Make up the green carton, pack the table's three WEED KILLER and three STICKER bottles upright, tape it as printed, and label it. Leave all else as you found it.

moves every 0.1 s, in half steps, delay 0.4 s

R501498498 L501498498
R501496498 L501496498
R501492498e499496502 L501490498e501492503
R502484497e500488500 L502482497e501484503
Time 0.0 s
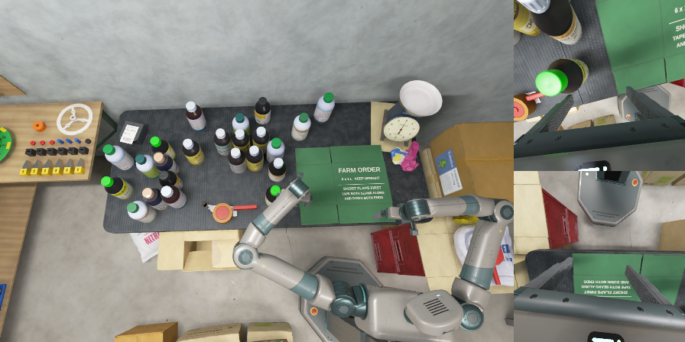C571 R652841301500600500401500510128e736784300 L535844322500600500600500490128e481789257

R502474497e500478500 L502474497e501474503
R502466497e500470500 L502466497e501466503
R501456498e500460500 L501456498e503458504
R501448498e500454500 L503446499e503452504
R501440498e498448499 L503438499e502448505
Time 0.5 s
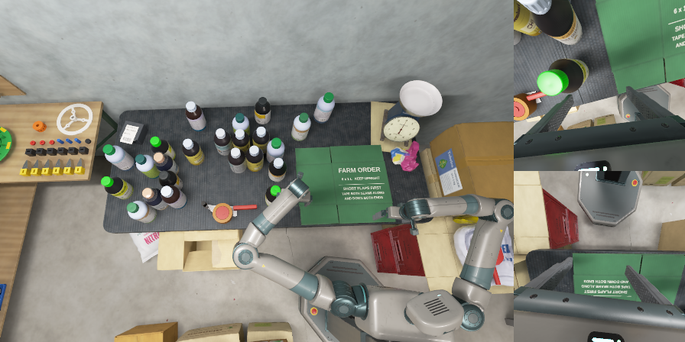C571 R651839301500600500401500510128e736783300 L535842321500600500600500490128e481787257

R502438497e500446500 L502436497e502446505
R502436497e500442500 L502434497e503442504
R501440498e500444500 L502438497e503442504
R503444499e499448502 L501444498e503444504
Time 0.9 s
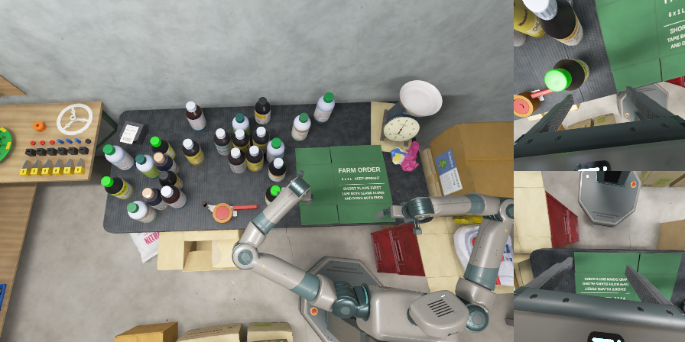C571 R651832301500600500400500510128e735776299 L535835322500600500600500490128e481781257

R503442499e499448502 L501442498e503444504
R503442499e499448502 L501442498e503444504
R501444498e499448502 L501442498e503444504
R502446497e499448502 L502444497e501444503
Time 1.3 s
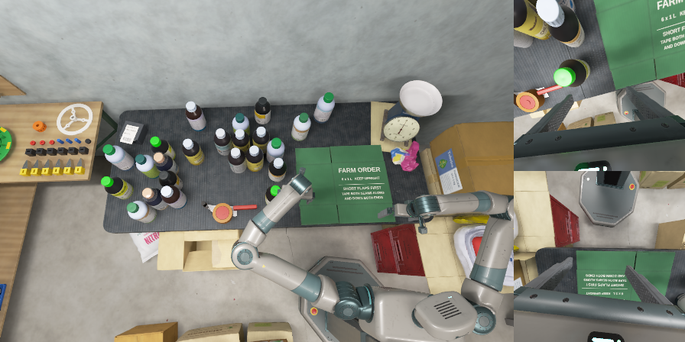C571 R651823301500600500400500510128e735767299 L535825321500600500600500490128e481772257

R502444497e499446502 L504442497e503442504
R502444497e499446502 L504442497e503444504
R502444497e499448502 L501442498e503444504
R502440497e500446500 L501440498e503444504
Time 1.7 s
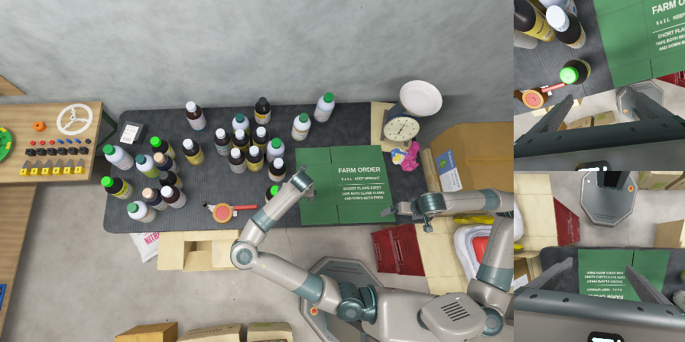C571 R651814301500600500401500510128e735758299 L535817322500600500600500490128e481764257

R501444498e499448502 L501444498e501446503
R501440498e499446502 L502440497e503442504
R501442498e499446502 L502440497e503442504
R502444497e499448502 L502444497e501444503
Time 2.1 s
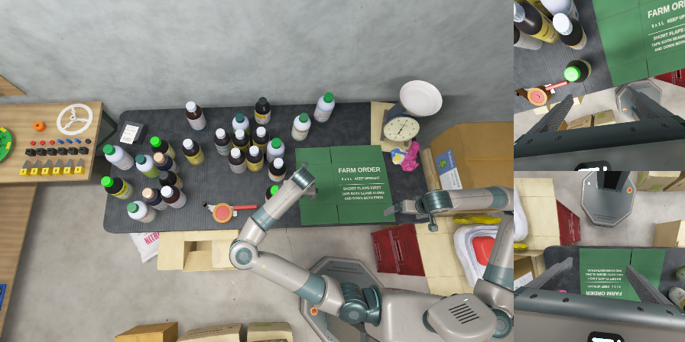C571 R651806301500600500401500510128e735750299 L535808322500600500600500490128e481755257

R504442497e500446500 L502442497e503442504
R504446497e500448500 L504444497e503446504
R503448499e500452500 L503446499e503448504
R502452497e499456502 L503450499e502452505
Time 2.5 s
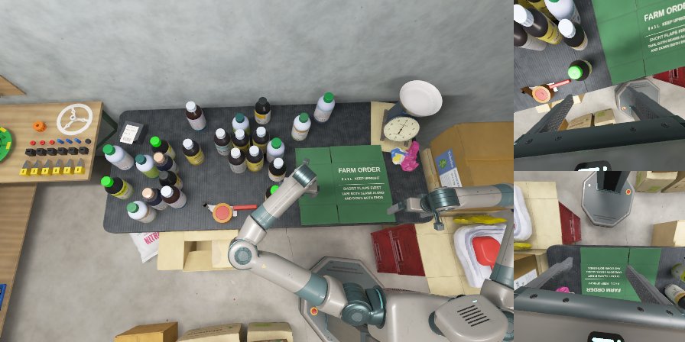C571 R651797301500600500401500510128e735741299 L535800322500600500600500490128e481746257

R501448498e499454502 L501448498e503450504
R502450497e499454502 L502450497e501450503
R502448497e499452502 L502448497e501448503
R502446497e499450502 L502446497e501446503
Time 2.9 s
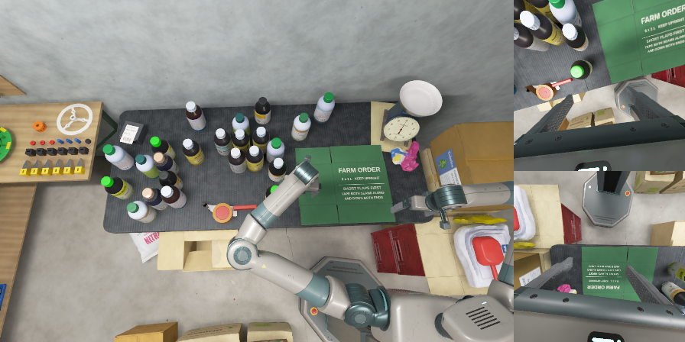C571 R652789301500600500400500510128e736733299 L535792322500600500600500490128e481738257

R502442497e499446502 L502440497e503444504
R501442498e499446502 L502440497e503444504
R501442498e499446502 L502442497e503444504
R502442497e499446502 L502442497e503444504
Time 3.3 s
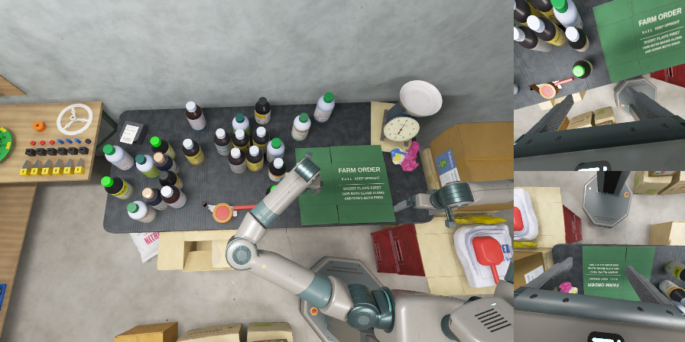C571 R651782301500600500401500510128e735726299 L535784322500600500600500490128e481731257

R502444497e499448502 L502444497e503442504
R502444497e499448502 L503442499e503442504
R504444497e499448502 L504442497e503444504
R504444497e500448500 L504440497e502444505
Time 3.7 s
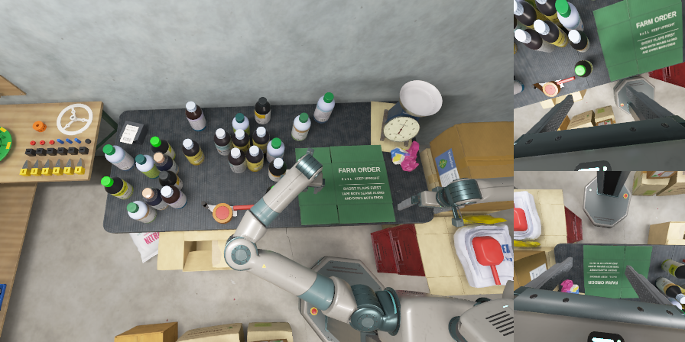C571 R651773301500600500400500510128e735717299 L535776321500600500600500490128e481722257

R504444497e499448502 L502442497e503444504
R502444497e499448502 L502442497e503444504
R502444497e499448502 L502444497e503444504
R502442497e499446502 L502442497e503444504
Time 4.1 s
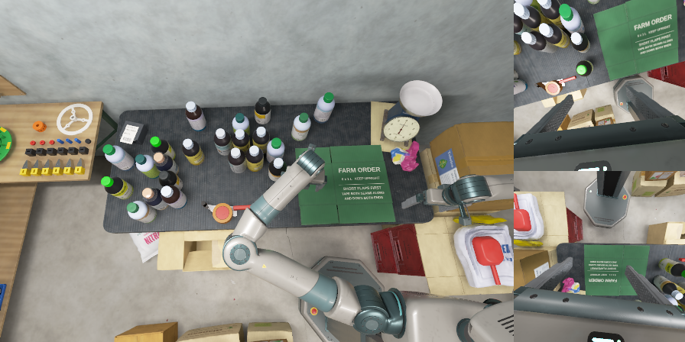C571 R651765301500600500400500510128e735708299 L535767322500600500600500490128e481714257

R501442498e499446502 L502442497e503442504
R501440498e499446502 L501440498e503442504
R502444497e499448502 L501442498e503444504
R502450497e499452502 L503448499e502446505
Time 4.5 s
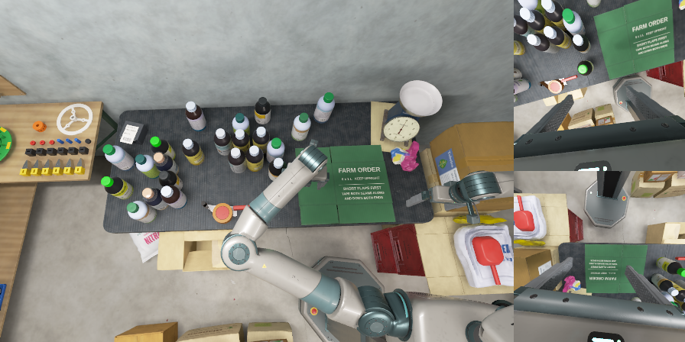C571 R651756301500600500401500510128e736700299 L535759321500600500600500490128e481705257

R502458497e501456503 L504456497e500450504
R504468497e501466503 L504466497e501460503
R504476497 L502476497e501472503
hold
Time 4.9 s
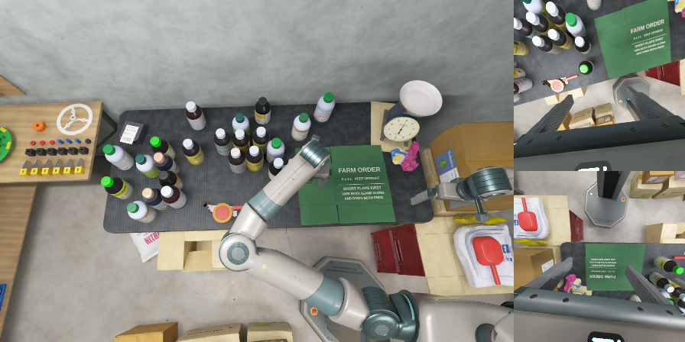C571 R651748301500600500400500510128e735692299 L535750322500600500600500490128e481697257

hold
hold
hold
B501501501
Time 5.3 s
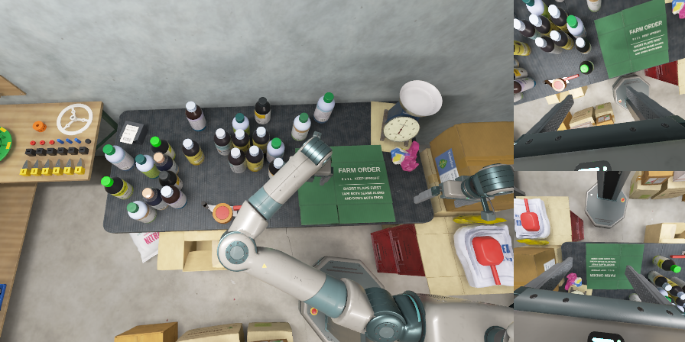C571 R652744301500600500401500510128e736687300 L535746322500600500600500490128e481692257

B507507509
B517518524
B527528537
B530532542
B527529537
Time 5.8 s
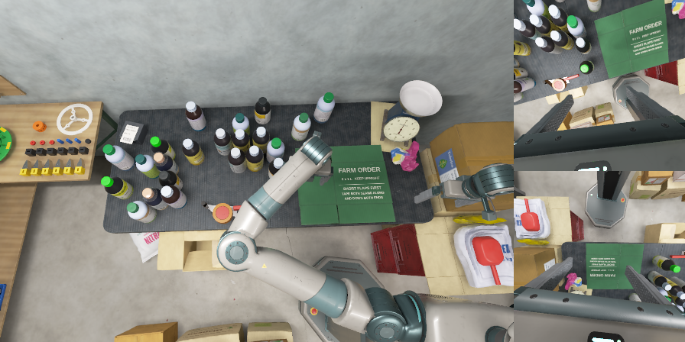C571 R651743301500600500400500510128e734687301 L535746322500600500600500490128e480691257

R495498497 B517518523
hold
hold
hold
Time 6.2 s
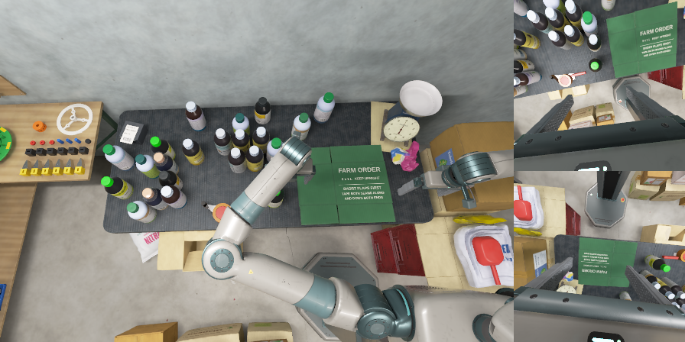C571 R630744314500600500400500500128e711687323 L511746323500600500600500501128e463691252

hold
hold
hold
hold
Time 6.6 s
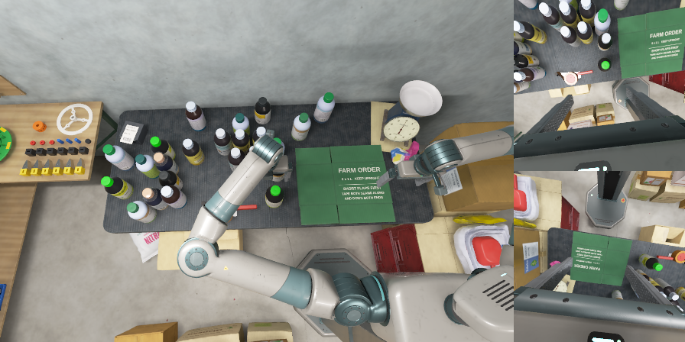C571 R624743316500600500400500497128e709686325 L506745321500600500600500503128e461691251

hold
hold
hold
hold
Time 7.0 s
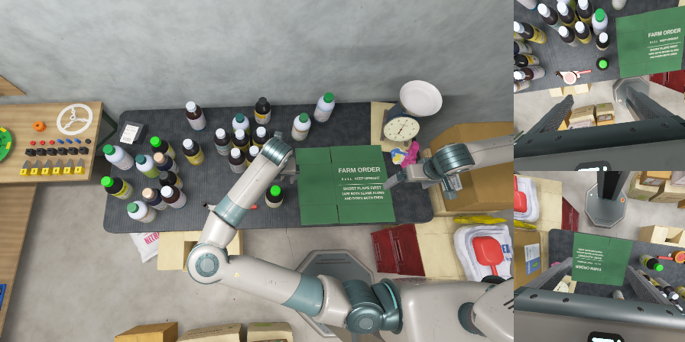C571 R624744317500600500400500497128e707687326 L505746322500600499600500503128e461691251

hold
hold
hold
R492532518504490505460 L549498498500520500460
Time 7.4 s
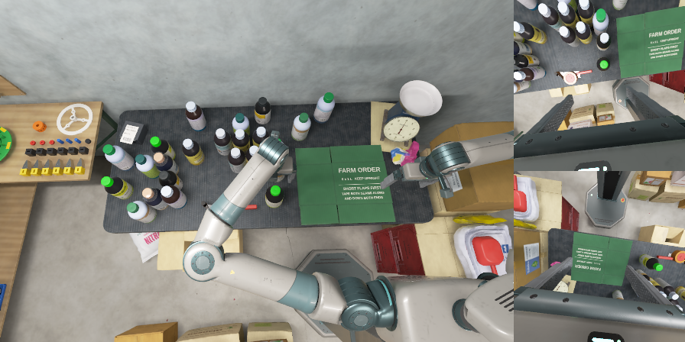C571 R625743316500600500400500497128e708686326 L506745321500600500600500503128e461691251

R486564538509482508460 L599494498502542501460
R479594557514474512460 L642494499502558501460
R476608567516470512460 L658496504503564499460e549450589
R472614567518468512472 L661498503501564498460e556448593
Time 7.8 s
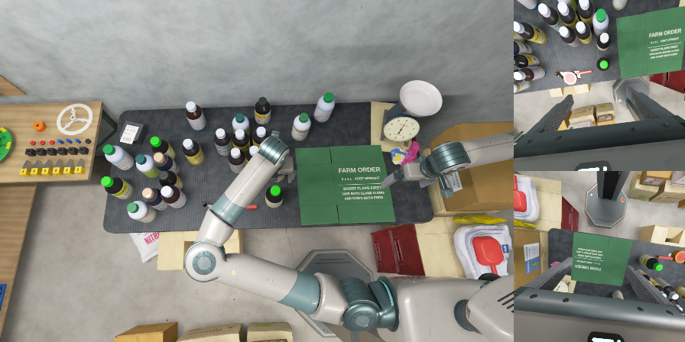C571 R623744317500600500400500497124e707687326 L505746322500600500600500503124e461691251

R469616563519468511500 L659498502502560497460e564446595
R469618556522468510500 L659500499504556497472
R472620551523468508500 L659504499504552497500
R477622545524468506500 L655520502504550497500
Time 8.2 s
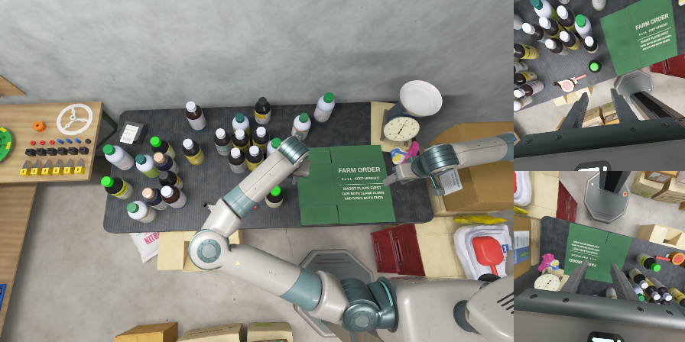C571 R620757325495600506401496484040e708699328 L525746323500600501597501475034e467684263

R481624542524468506500 L648542505504548497500
R484626537525468505500e502580497 L626578509504546497500e575512599
R485628531527468501500 L600606510504544497500e563534588
R487628523528468499500 L575628510504542497500e553552578
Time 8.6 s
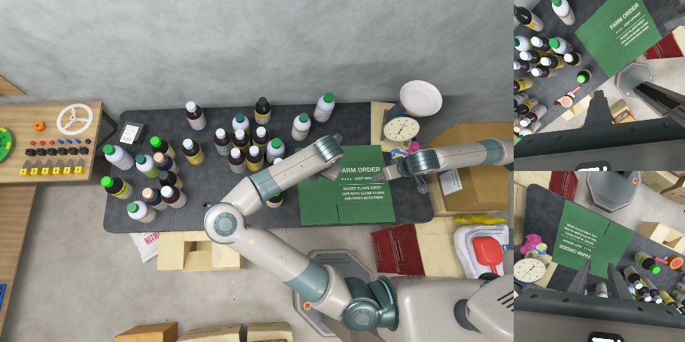C571 R615776334488598514406494467040e708712329 L549746323500600502585501447000e478677279

R490630513530468496500 L561640509504540497500
R494630503529468493500 L552646509505538498500
R497630496530468492500 L551646510505536498500
R503628486531468490500e481582485 L551646510505536498500
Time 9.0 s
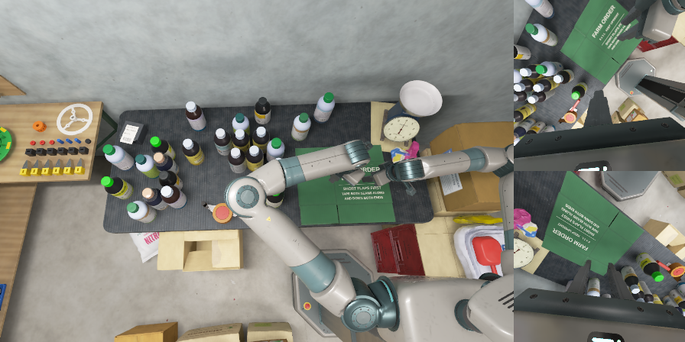C571 R613795340483596524413497451040e708725328 L568758325501600503570501428000e489680293

R508626477531468485500 L551646510506536497500
R513622464531468481500 L551646510508534498500e553590553
R515618453531466478500 L550648509507534499500
R519610442533466475500 L550646512507532499500
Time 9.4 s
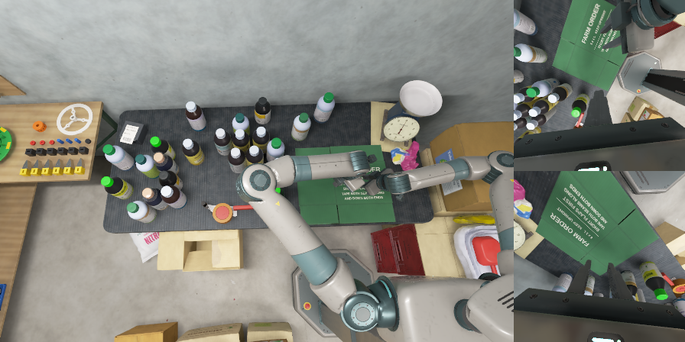C571 R611815341482592535423509437040e706738326 L576780327503600505554502416000e496692304

R524606433532466472500e453578478 L550646509507532499500
R528596422531468469500e444574478 L550646512507532499500
R530588414530468466500e439576473 L550646512507532499500
R530578405529468464500e455600454 L549646511507532499500
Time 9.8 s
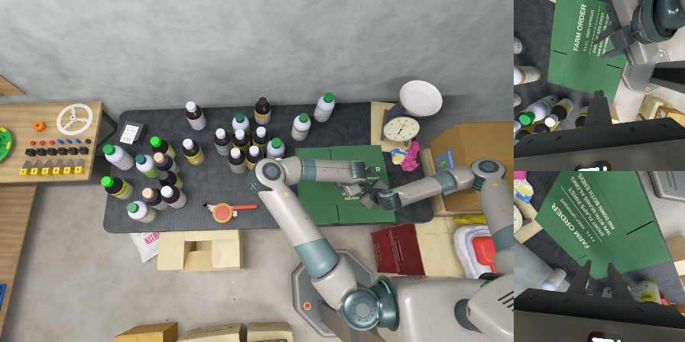C571 R613835337483587547437527428040e701750324 L583803329504600507537505407000e504706312

R531568396529468461500e475624431 L549646511507530499500
R532560390528468458500e492640408 L548646513507526499500
R532552385527468456500e499640396 L547646515507522499500
R530550389526470457500e499630392 L542648519504516500500
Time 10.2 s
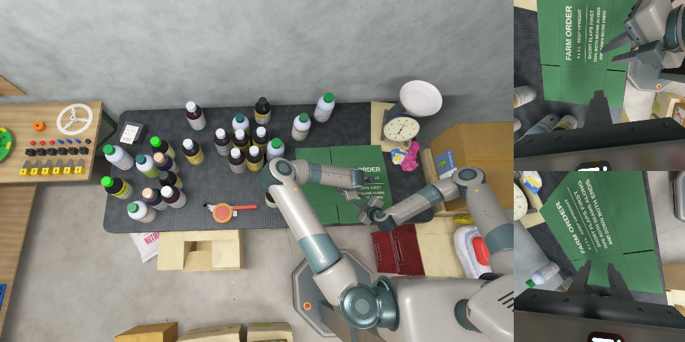C571 R617850325488580558456548424040e693762319 L591826332506599509521507403000e514722317

R525554402522472460500e499614392 L537648523504512500500
R511574440518480469500e509600393 L534648526
R498588476512488479500e517584400 L529642526
R496574500506494490500e519558426 L522604519
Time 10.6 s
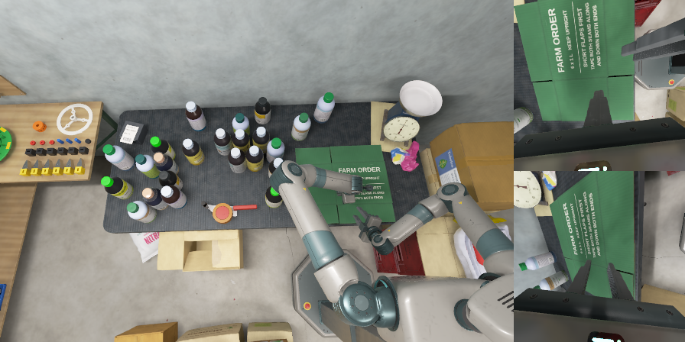C571 R622860309493573568482566427040e692783305 L598849334507599511507510401000e524737319

R497546505e514530458 L512560511
hold
hold
hold
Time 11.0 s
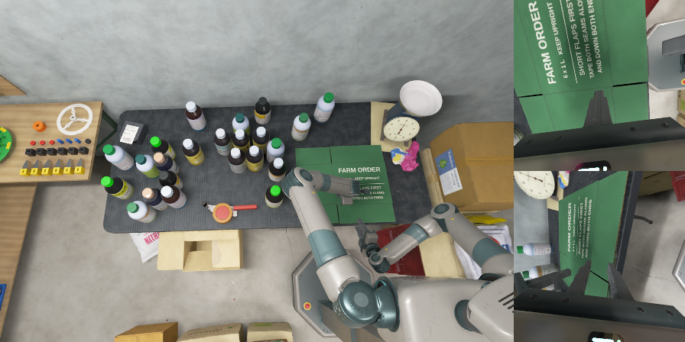C571 R623871300498567574501574433040e693798289 L603871338507599511503511401000e535752317

hold
hold
hold
R499498497
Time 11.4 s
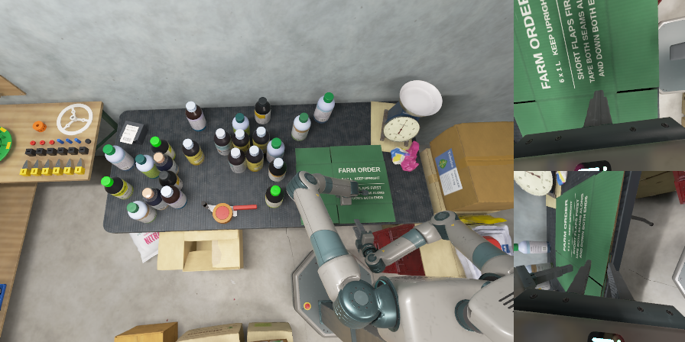C571 R623875301498567574502574433040e694799287 L604877339507599512503512401000e536754317

R500498496 L502496497
hold
hold
R501498498
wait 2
R502510505 L498514499
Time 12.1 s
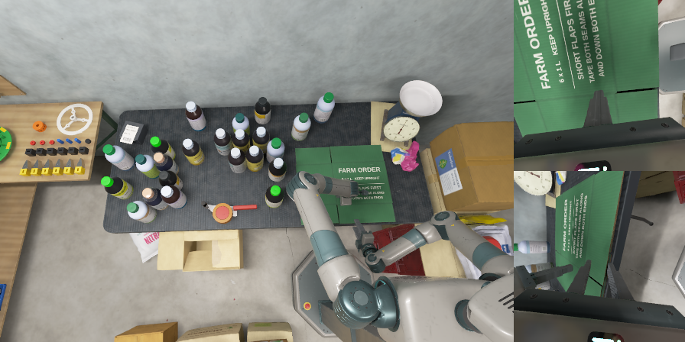C571 R623875300497567574502574433040e694799287 L605876339508599512503512401000e536754317

R500524512 L496530500
R500534516501500498500 L497544498
R499536518 L498546499
R499526518 L500534500
R499514518
R499504518 L501506498
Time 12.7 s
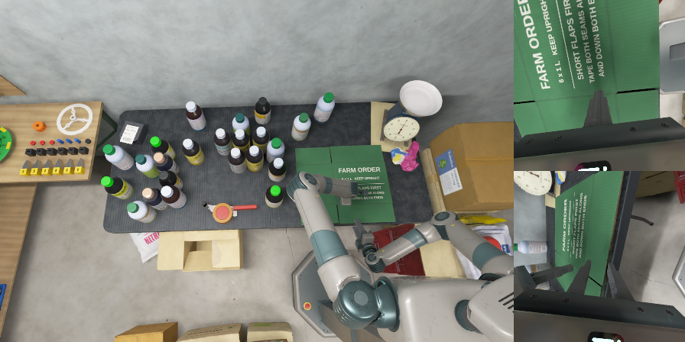C571 R623877301498567574502574433040e694799286 L604879339508599512503512401000e537757316

R499500518
R499492513
R501484507
R501476503e503490515
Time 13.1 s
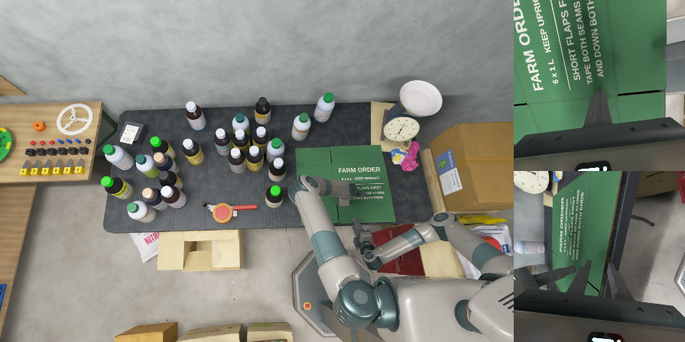C571 R623881304498567574502574433040e693800286 L604883339507599512503512401000e538759315

R501472503e505488516
R501464507e504484521
R500454512
R500444521
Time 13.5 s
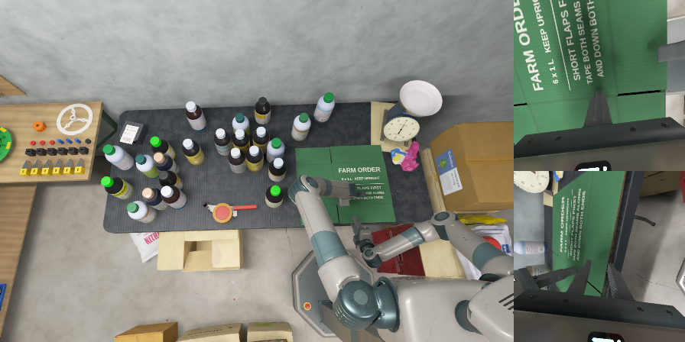C571 R623880306498567574503574433041e694799288 L604883339507599512503512401000e538760315

R500440530
R499440538497500501500
R498444545495500502500
R503464536504500500500e509476525
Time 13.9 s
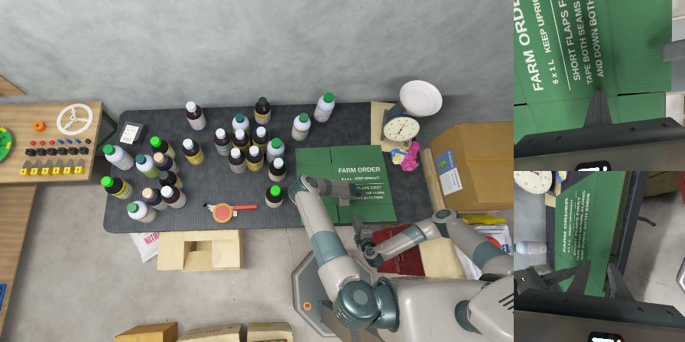C571 R623875307498567574503574433041e695796291 L604883339507599512503512401000e538760315

R509486525520500502500
R517510507536500502500e495532463
R524522498545500502500e505552434
R539528496545496505500e534556418
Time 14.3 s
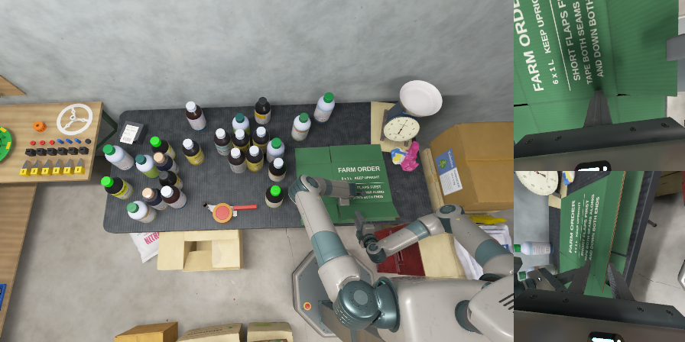C571 R623867312498569572503572431041e698792295 L604883340507599513503512401000e538760315

R555528503539490508500e568542419
R573528518529482509500e600516437
R583524528519478511500e611488466
R588522535514474512500e610466493
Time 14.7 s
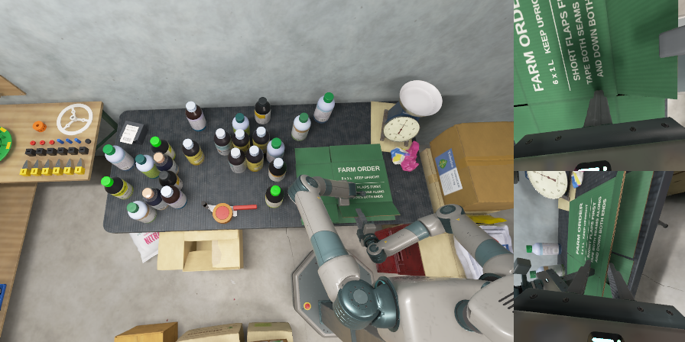C571 R625868313497557582502582443041e698797288 L604883340508599513503512401000e538760315

R586520534509474512500e599456507
R565514527
R540508515502488505460
R515508502
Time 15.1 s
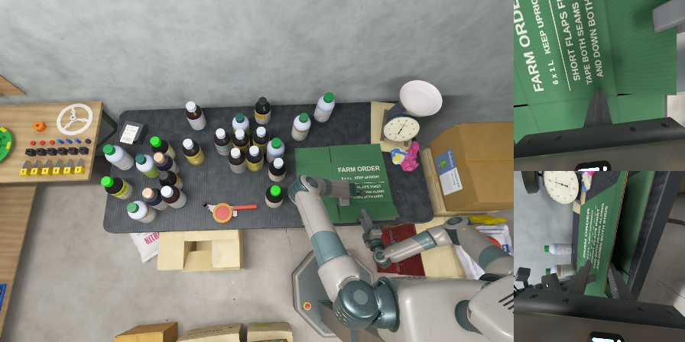C571 R635872316488543589502590456041e713798281 L604883340508599513503512401000e538760315

R505510496
R500508496
R499506497
R500508496
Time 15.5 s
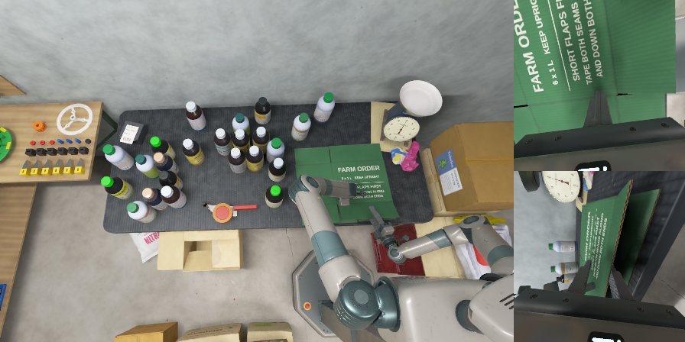C571 R645875320477540589502591459019e722794282 L605883340508599512503512401000e538759315

R500508496
R500506496
hold
hold
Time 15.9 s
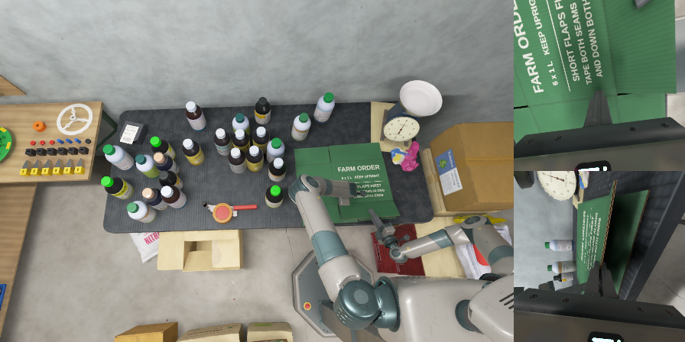C571 R645878319476542588502590458003e722795281 L605883340508599512503512401000e538760315

hold
R499502497 L481466485500498500500e476474507
L469426473500496500524e448448510
L460398457510496499500
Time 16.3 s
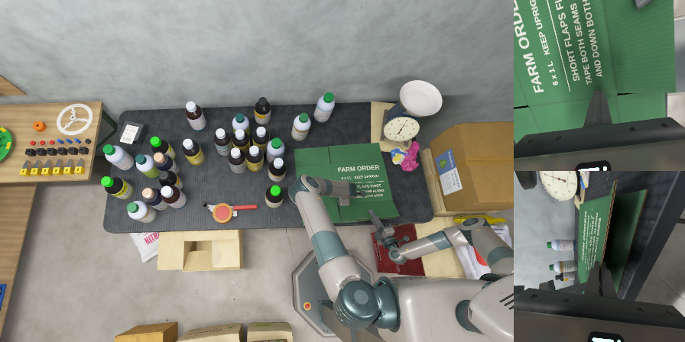C571 R645879319476539589502592460003e721796280 L605883340508599513503512401000e538760315

L463394443523498497500
L474416428535502494500
R500502496 L484438422543504492500
R500502484498504499500e503508486 L492452420549506491500
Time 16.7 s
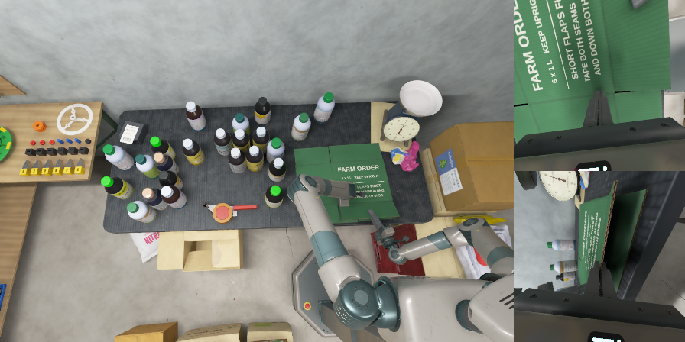C571 R645879319475539589501592461003e721796280 L602878338508599513504513401024e532754316

R501502469e510516466 L498460418549506491500
R502502455498506499500e511520460 L501466420552506490500
R503500449 L505474421552506490500e471596422
R502500448496504500500 L508484420552506493500e479614406
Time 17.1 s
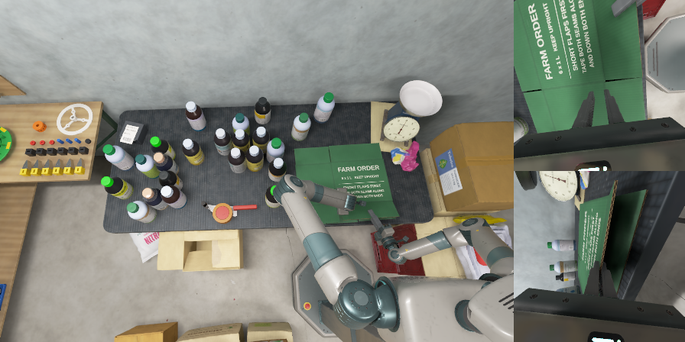C571 R645879319476539589501592460003e721796279 L597866327510595529504529404024e519756310

R501500453496504500500 L512494422553504495500e492620399
R502502464 L515506424553504495500e504626386
L521518425552502497500e518626382
L526530425554502498500e528626369
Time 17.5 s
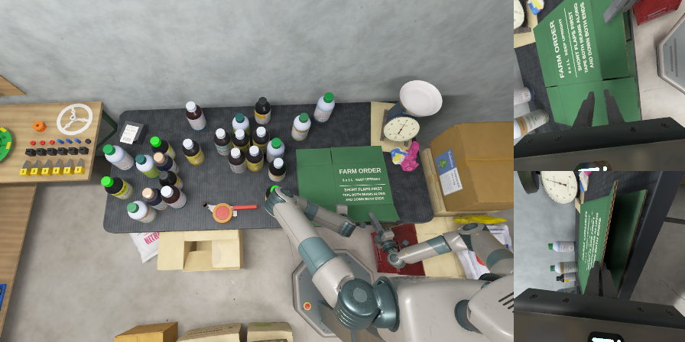C571 R645879313479538590501592461003e721800273 L597861315516584552502553415024e514769299

L531540428553500500500e542618368
L534546427553500500500e549612360
R500500496 L535548426552500502500e560600364
L535550426552500502500e565592360
